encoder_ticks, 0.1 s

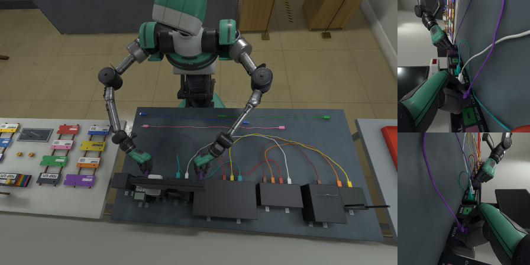R joints 94 44 -91 67 129 -31 -107, 738 -187 47, 71 4 -70, 1 100 7, 4, tips 15 33 124, 16 59 126, 7 46 62, -11 43 56, -22 42 51. L joints 100 36 -102 71 118 -21 -86, 735 97 46, 71 -2 -71, -4 100 -6, 3, tips 18 -35 124, 16 -60 125, 7 -45 63, -10 -43 56, -22 -42 51. Torso joints 168. Base. Camera 908 173 939, -41 -11 -91, -8 99 -8
3117,2549,1011,2816,3513,1693,836,4,15,33,124,16,59,126,7,46,62,-11,43,56,-22,42,51,3190,2453,892,2858,3390,1805,1070,3,18,-35,124,16,-60,125,7,-45,63,-10,-43,56,-22,-42,51,168,0,0,2048

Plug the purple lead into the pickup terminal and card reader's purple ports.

3115,2543,1014,2805,3516,1691,831,0,15,50,119,19,41,119,6,45,63,-11,43,55,-21,42,50,3187,2450,895,2850,3392,1804,1065,0,18,-52,118,19,-43,119,7,-45,63,-10,-43,56,-22,-42,51,168,0,0,2048
